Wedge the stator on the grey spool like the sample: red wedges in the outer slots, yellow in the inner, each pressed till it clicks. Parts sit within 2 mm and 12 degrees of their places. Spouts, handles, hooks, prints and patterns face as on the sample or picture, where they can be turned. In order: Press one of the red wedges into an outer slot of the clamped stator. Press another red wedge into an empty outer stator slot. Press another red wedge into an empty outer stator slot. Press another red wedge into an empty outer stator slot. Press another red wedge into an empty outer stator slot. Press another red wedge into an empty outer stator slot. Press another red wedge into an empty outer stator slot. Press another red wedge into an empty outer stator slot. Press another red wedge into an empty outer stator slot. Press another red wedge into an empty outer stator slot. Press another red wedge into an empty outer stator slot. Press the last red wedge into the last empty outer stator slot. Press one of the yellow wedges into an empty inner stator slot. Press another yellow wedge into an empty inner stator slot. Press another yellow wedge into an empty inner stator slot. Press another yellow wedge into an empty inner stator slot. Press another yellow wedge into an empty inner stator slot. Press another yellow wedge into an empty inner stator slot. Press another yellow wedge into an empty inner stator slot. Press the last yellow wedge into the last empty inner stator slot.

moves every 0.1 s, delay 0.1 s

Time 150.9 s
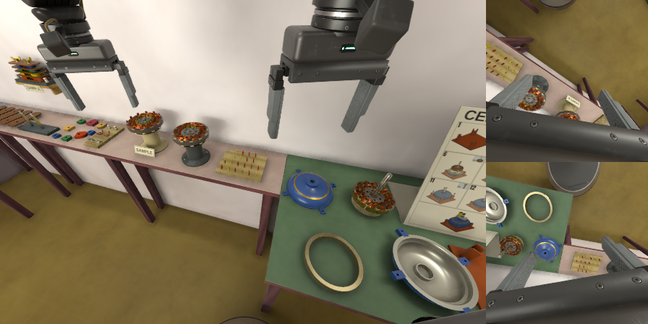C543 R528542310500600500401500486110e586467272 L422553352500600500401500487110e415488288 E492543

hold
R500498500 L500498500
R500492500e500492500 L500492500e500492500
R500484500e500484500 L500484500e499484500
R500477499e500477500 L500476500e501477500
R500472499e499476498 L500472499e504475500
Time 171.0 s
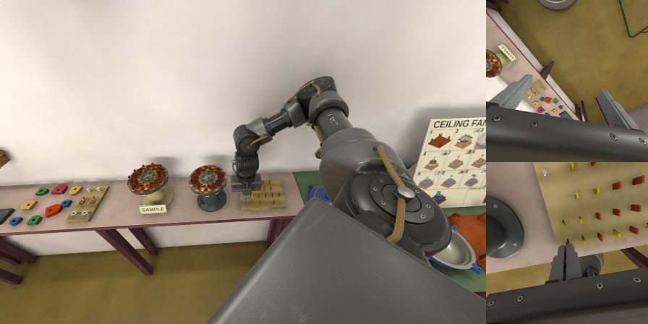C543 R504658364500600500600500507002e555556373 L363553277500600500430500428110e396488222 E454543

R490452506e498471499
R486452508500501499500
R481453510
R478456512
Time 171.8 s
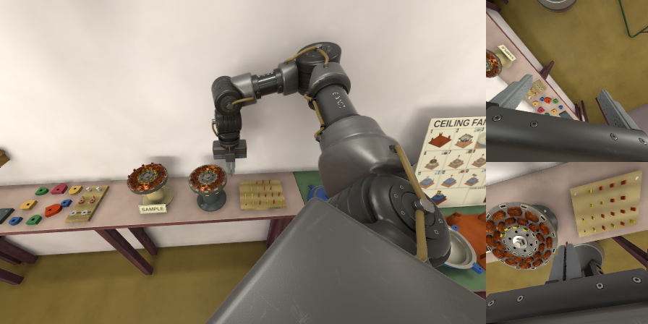C543 R488626373500600500600500507002e544536372 L363553277500600500430500428110e396488222 E454543

R486512508
R494512504
R499507501
R501503500
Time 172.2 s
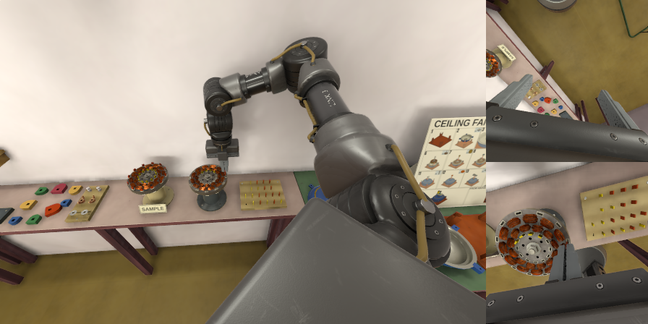C543 R484630375500600500600500507002e540536371 L363553277500600500430500428110e396488222 E454543

hold
hold
hold
R500500500500500500504
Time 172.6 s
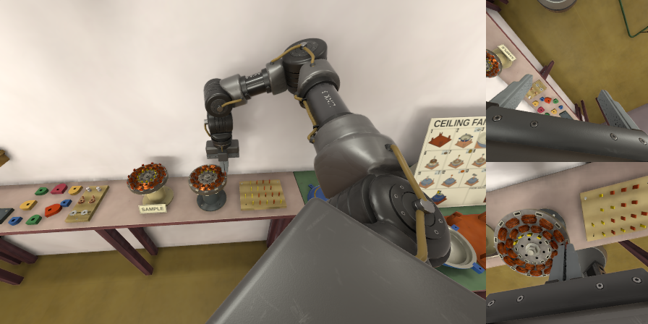C543 R484630375500600500600500507002e540537372 L363553277500600500430500428110e397488222 E454543

R500502500
R500503500
R500505499500500501500
R500505499500500503500
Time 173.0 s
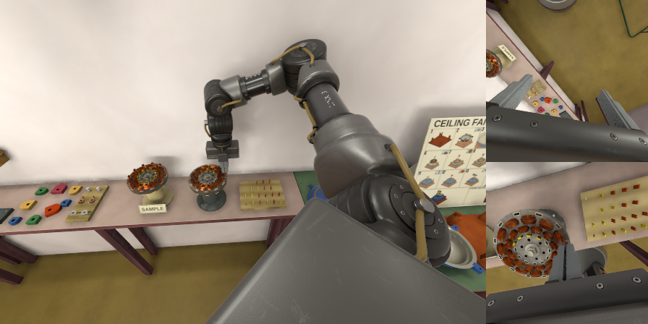C543 R484632375500600500600500507002e540537372 L363553277500600500430500428110e396488222 E454543

R500506500500500504500
R500506500500500504500
R500506500500500503500
R500506500500500503500
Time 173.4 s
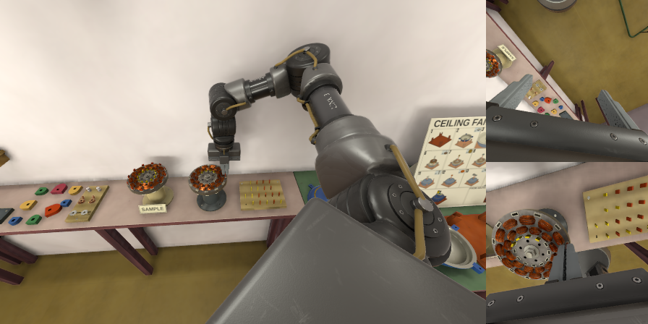C543 R484634375495600500600505507002e543539372 L363552277500600500430500428110e396488222 E454543

R499506500499500503500
R499506500499500503500
R499506500500500503500
R499506500
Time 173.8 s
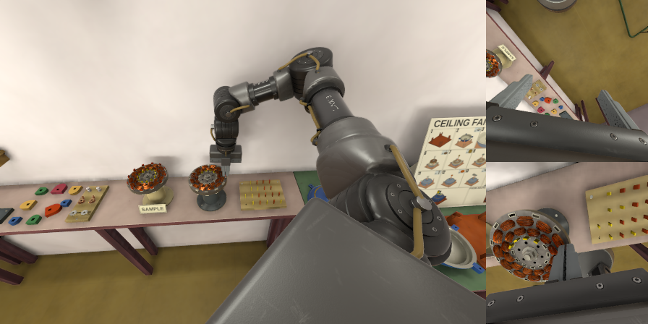C543 R484636375492600499599508507002e545542373 L363553277500600500430500428110e396488222 E454543

R500506500500500502500
R499507500500500502500
R500509500500500503500
hold
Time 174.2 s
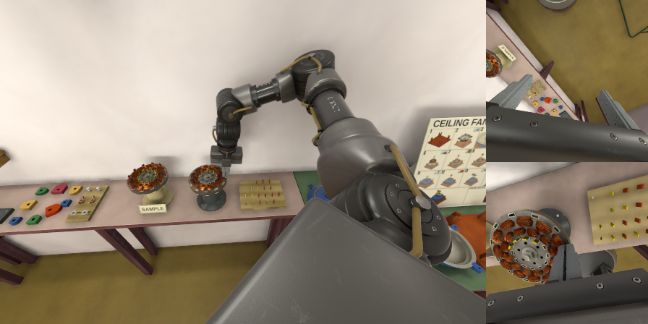C543 R484637376489599500599511507002e547543373 L363553277500600500430500428110e396488223 E454543

R500506500
R500504500
R499501500
R500499500499500500500
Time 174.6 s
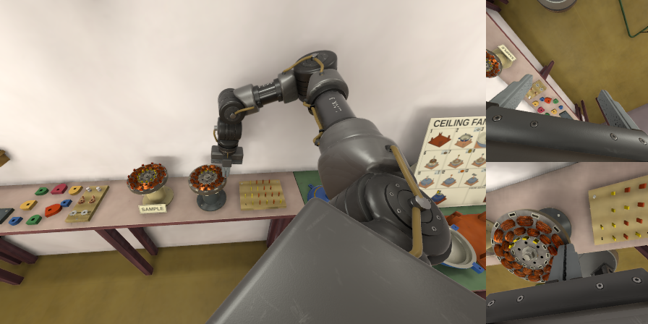C543 R484637375488599500599512507002e548543373 L363553277500600500430500428110e396488223 E454543

hold
R499499500
hold
hold
hold
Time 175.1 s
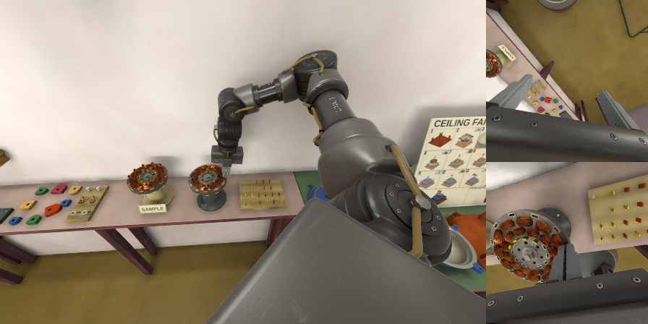C543 R484637375488599499599512506002e548543373 L363552277500600500430500428110e396488222 E454543

R499499500500500500512
hold
hold
hold
R501497500
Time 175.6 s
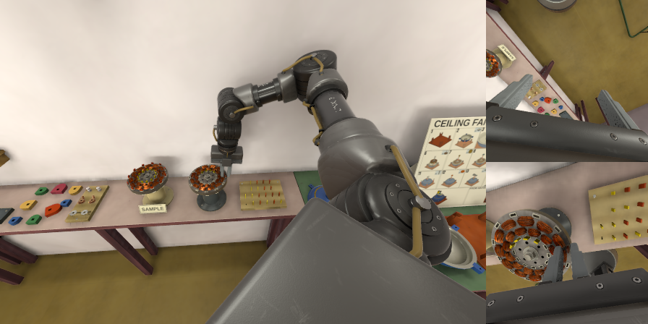C543 R484636375488599499599512506014e548543373 L363553277500600500430500428110e396488222 E454543

R502493499
R508489497
R520487493
R533493490500500499500
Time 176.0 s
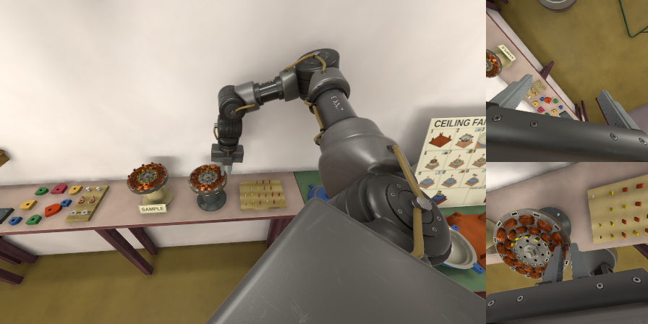C543 R486633374488599499599512507014e552541372 L363553277500600500430500428110e397488222 E454543

R543506487500500497500e534503496
R546519487500500496500e531508496
R543528487500500496500
R539534488500500496500
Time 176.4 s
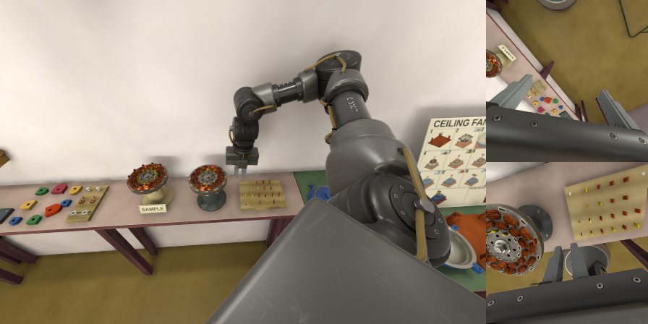C543 R502637370492600500599508507014e565545370 L363553277500600500430500428110e396488222 E454543

R535538489500500495500e518527497
R530540491500500496500e512526498 Le501501501
R525542493501500496500e505523500
R517539495501500497500e502522500
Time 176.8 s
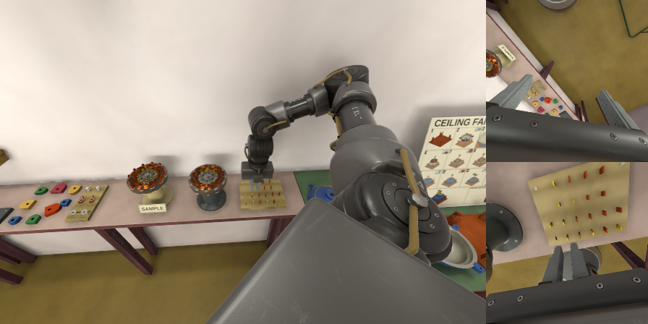C543 R516652365497600499600503507014e570553369 L363552277500600500430500428110e396488222 E454543

R511535496e500522500
R505525498500500499500e499516500
R501515500
R500507500
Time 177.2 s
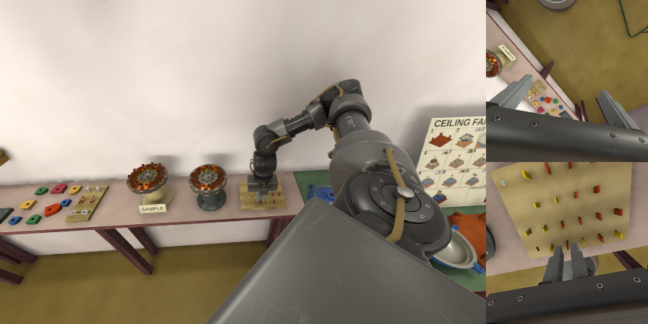C543 R520665364500600500600500507014e569560370 L363552277500600500430500428110e396488222 E454543

R500502500
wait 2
R500500500
R500500500500500500486
hold
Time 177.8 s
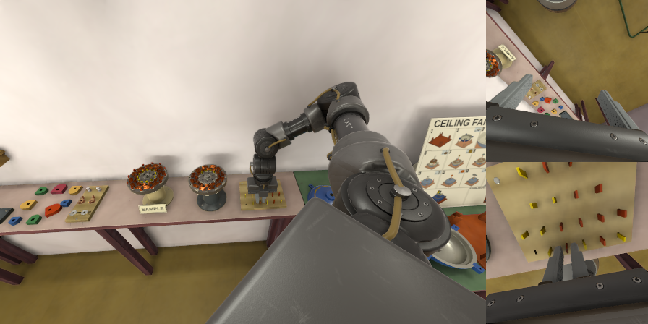C543 R520666364500600500600500507014e569561370 L363553277500600500430500428110e396488222 E454543

hold
hold
R500499500
R500496500
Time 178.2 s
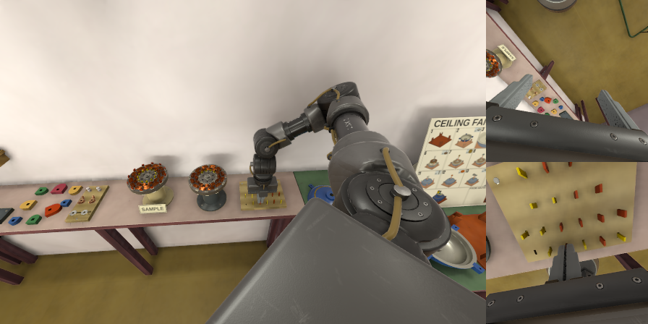C543 R520666364500600500600500507002e569561370 L363553277500600500430500428110e396488222 E454543

R499490500
R497478500500501500500
R494466500500503500500
R488455500500507500500
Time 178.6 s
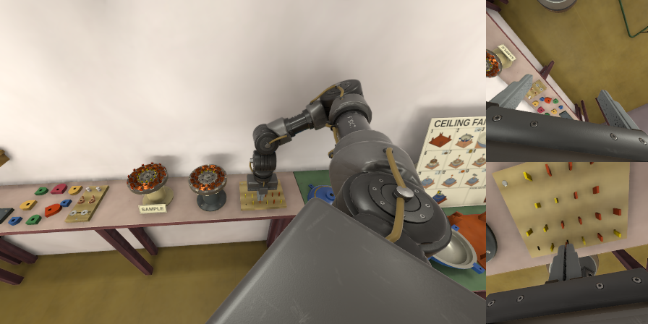C543 R518655364500600500600500504002e571557369 L363553277500600500430500428110e396488222 E454543

R481449500500510500500
R473448501500513500500
R466451501499514499500e471468506
R459457501499515499500e461465506
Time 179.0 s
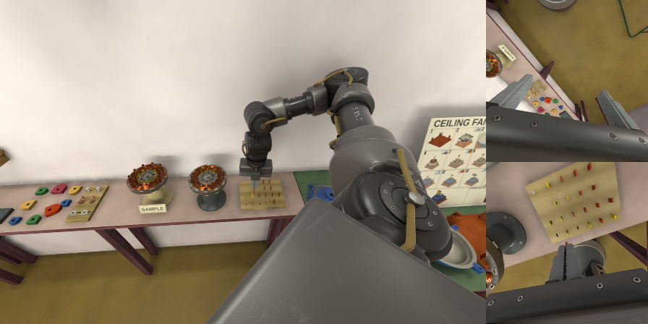C543 R509638365500600500599500489002e565548371 L363553277500600500430500428110e396488222 E454543

R454462502500515499500e455461504
R451472502500515500500e452468501
R451480502500515500500e451477499
R460497502500514500500e460493500
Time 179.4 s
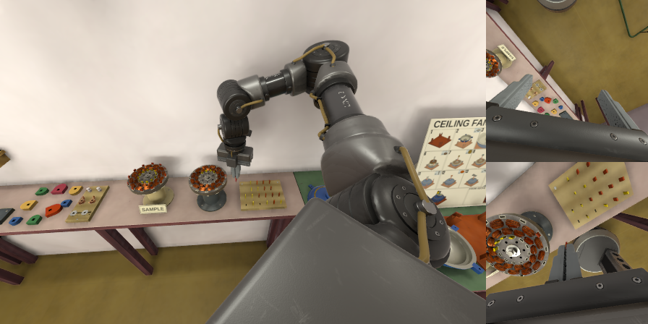C543 R491626366500600500595499468002e547535372 L363553277500600500430500428110e396488222 E454543

R470509502500512501500
R484514501500509501500
R495511500
R500506500500502500500
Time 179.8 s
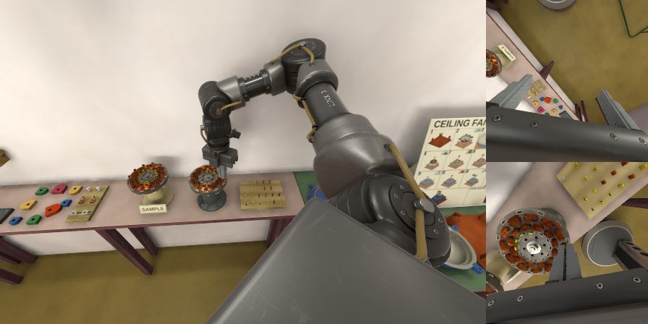C543 R482630366500600500590500456002e538537372 L363553277500600500430500428110e396488222 E454543

hold
hold
hold
hold
